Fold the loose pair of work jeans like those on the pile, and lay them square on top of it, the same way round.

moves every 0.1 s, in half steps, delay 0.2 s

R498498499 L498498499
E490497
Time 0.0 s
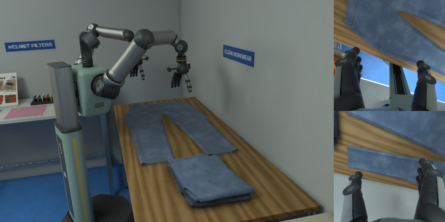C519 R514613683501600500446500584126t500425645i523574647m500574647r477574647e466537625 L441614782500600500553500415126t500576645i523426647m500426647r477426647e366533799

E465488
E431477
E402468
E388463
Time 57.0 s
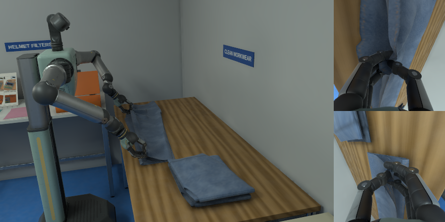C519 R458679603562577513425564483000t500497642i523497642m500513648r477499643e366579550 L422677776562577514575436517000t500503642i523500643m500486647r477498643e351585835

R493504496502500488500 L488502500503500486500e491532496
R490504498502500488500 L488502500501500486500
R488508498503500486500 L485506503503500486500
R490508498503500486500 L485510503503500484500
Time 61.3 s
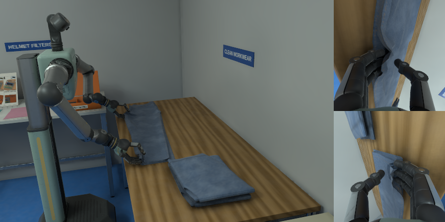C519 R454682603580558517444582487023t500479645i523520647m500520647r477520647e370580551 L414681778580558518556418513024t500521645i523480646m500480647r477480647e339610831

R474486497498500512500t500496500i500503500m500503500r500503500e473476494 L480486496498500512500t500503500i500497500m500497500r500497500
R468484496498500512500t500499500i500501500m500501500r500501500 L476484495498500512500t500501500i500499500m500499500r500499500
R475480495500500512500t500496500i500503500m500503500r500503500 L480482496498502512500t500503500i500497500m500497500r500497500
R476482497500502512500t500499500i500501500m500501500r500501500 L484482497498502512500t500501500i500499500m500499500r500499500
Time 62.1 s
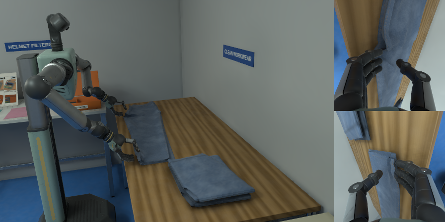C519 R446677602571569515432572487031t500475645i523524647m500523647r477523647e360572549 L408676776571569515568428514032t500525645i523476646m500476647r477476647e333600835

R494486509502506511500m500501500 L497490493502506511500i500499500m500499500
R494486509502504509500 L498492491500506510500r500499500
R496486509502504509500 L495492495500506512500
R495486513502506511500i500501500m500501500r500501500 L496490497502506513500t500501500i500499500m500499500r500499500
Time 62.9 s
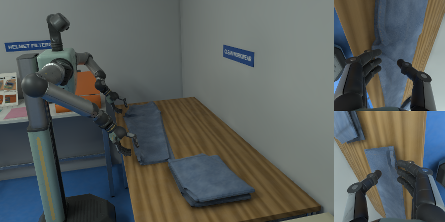C519 R444671606559580512420560495036t500472645i523526647m500526647r477526647e358570549 L410670774560579511580440505036t500527645i523474647m500474647r477474647e340587837

R488464538504510521500 L515470487506510522500t500502500i500499500m500499500r500499500
R489460545503512523500t500499500i500501500m500501500r500501500 L524466484505510524500i500499500m500499500e590452469
R492462541502512521500 L526468483506510522500e578444469
R495476524e543514509 L514480491503506513500e542464482
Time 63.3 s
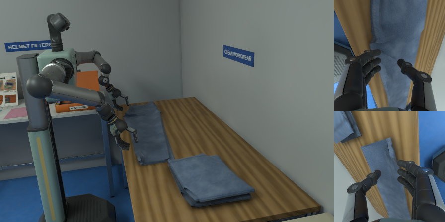C519 R442665613549586511413549502037t500472645i523527647m500527647r477526647e364572550 L413665772550586510586450498038t500528645i523473647m500473647r477473647e357583833

hold
R493498503
R496496501500500500500 L496496499500500500500
L498500500
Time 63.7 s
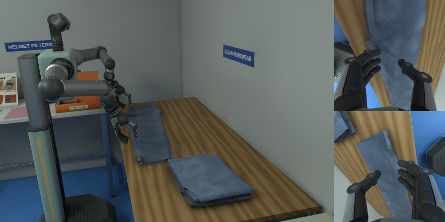C519 R441660618542590509409541507039t500471645i523527647m500527647r477527647e372575551 L417660770542590509591459494039t500529645i523473647m500473647r477473647e366575830

hold
hold
R497498504 L498500498500502500500
R494498517502506502500 L504500491500508502500
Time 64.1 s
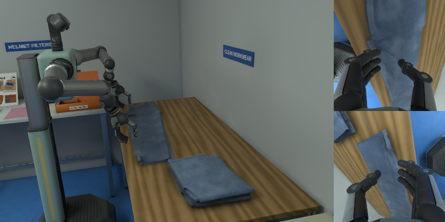C519 R441660618542591509409541507039t500471645i523527647m500527647r477527647e372575551 L416660769541591510591459494039t500529645i523473647m500473647r477473647e367575829

R491502535503514505500 L512500482501514504500e520490492
R490506557503522507500 L520504471502522509500e537476481
R489506575505528507500 L528506465504528511500
R488506581506530509500e626530562 L530506461504530511500
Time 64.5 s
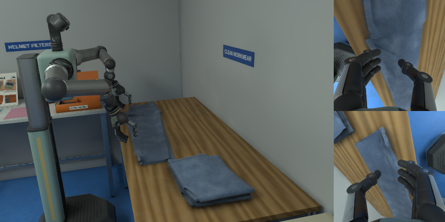C519 R440661622540591508409539512039t500471645i523527647m500527647r477527647e377576553 L418661767540591508591461488039t500529645i523473647m500473647r477473647e369574829

R486504579506532509500e626512575 L528506461502530511500
R484502580504532509500e629492589 L526504460502532511500
R483504582504532509500e622478602 L529504459502532511500
R486504579504532509500e605470605 L531504459504532511500
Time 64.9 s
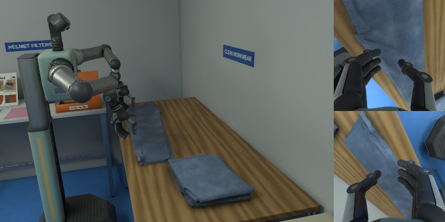C519 R437663641535594504412531536039t500471645i523527647m500527647r477527647e410582570 L425663758532595501589470465039t500529645i523473647m500473647r477473647e380572822

R486506579506532509500e588460608 L529506459504532511500
R484506578506532509500e573458611 L529506459504530511500
R484504578506532509500e559458610 L529504459502530511500
R484504580506530509500e546456603 L529504459502530511500
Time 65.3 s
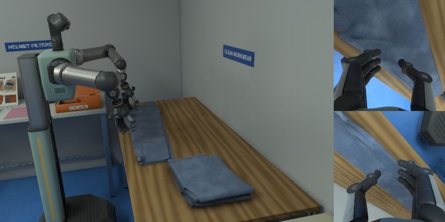C519 R434664658529596500421524556039t500471645i523527647m500527647r477527647e429573594 L432664749524597497580479444039t500529645i523473647m500473647r477473647e389571813

R486504581507530507500e536456605 L529504459504532509500
R486506579507530507500e525458597 L529506459504532509500
R484506576508530510500e514462591 L529506459504530511500
R486504579508530510500e509470586 L531504459502530511500
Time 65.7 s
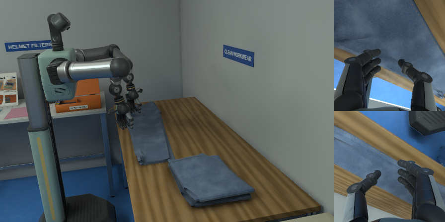C519 R431666675523597498435516574039t500471645i523527647m500527647r477527647e437564618 L439666740514599495566487426039t500530645i523473647m500473647r477473647e398571803

R486504579506530509500e509492577 L531504457502530511500
R486506579506530509500e507514567 L529506457504530511500
R484506578506530509500e504518562 L529506457504532511500e534486423
R484506576507530507500 L529506459504532511500e531478419
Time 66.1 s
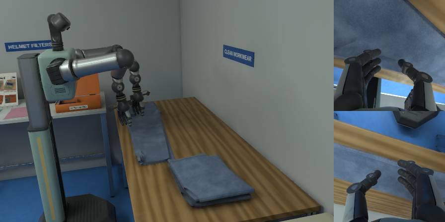C519 R428667693515599498452509588039t500471645i523527647m500527647r477527647e439561636 L446667731504600495548493413039t500530645i523473647m500473647r477473647e406570790

R485504574507530507500 L530504461504530509500e527484416
R488504561507524507500 L523502466503524507500
R491502543505518505500 L515502475501516506500
R495500524 L507502487502508502500
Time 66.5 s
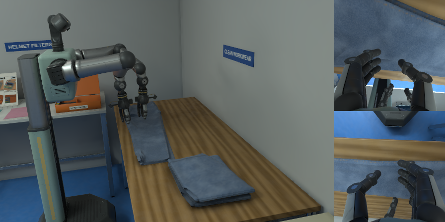C519 R425668707509600500471503596039t500471645i523527647m500527647r477527647e439564646 L452669723496600497529498404039t500530645i523473647m500473647r477473647e411567777

hold
hold
L498498502500500500500
hold
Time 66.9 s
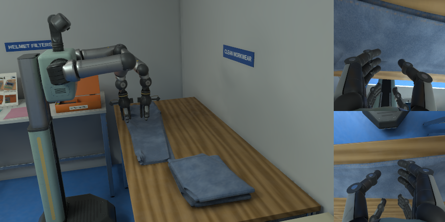C519 R424669713507600501478500598039t500471645i523527647m500527647r477527647e438566650 L454669719493600499521500402039t500530645i523473647m500473647r477473647e413567770

L498498500
hold
hold
R496500499
R498500498
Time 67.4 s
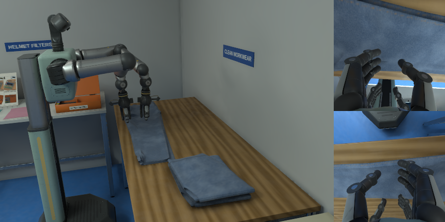C519 R424669713507600501478500598039t500471645i523527647m500527647r477527647e439566650 L454669720493600499521500402039t500530645i523473647m500473647r477473647e413567770

L498498498
hold
hold
hold
B500498500
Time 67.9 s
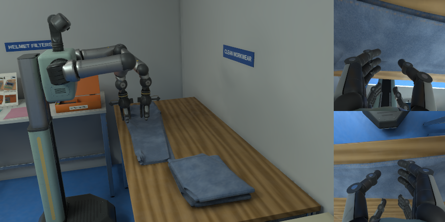C519 R424669713507600501478500598039t500471645i523527647m500527647r477527647e439566649 L454669719493600499521500402039t500530645i523473647m500473647r477473647e413567770

B501492500
B502483500
B502474500
B503465500
L497498493 B503457500
